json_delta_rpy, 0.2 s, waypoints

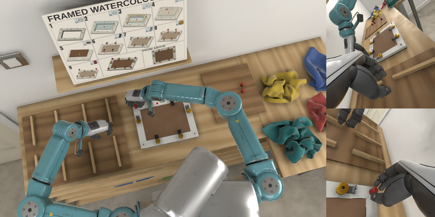R 593 113 867, 0 0 -100, 56 83 0, 16, tips 15 30 125, 24 61 126, 6 61 125. L 478 275 909, 0 0 -100, -31 95 0, 25, tips 15 -27 124, 24 -66 125, 6 -67 126. Base. Camera 65 119 2159, 35 -9 -93, -25 -97 0

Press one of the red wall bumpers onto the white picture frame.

{"right": {"position": {"x": -0.8, "y": -24.1, "z": 18.2}, "rotation": {"roll": 0.0, "pitch": 0.0, "yaw": -0.3}, "grip": 0.19, "thumb": {"thumb_x": 0.1, "thumb_y": -0.4, "thumb_z": 0.0}, "index": {"index_x": 0.0, "index_y": 1.7, "index_z": 0.0}, "middle": {"middle_x": 0.0, "middle_y": 1.8, "middle_z": 0.5}}, "left": {"position": {"x": -0.1, "y": -0.1, "z": -0.1}, "thumb": {"thumb_x": 0.2, "thumb_y": 0.0, "thumb_z": 0.0}}}
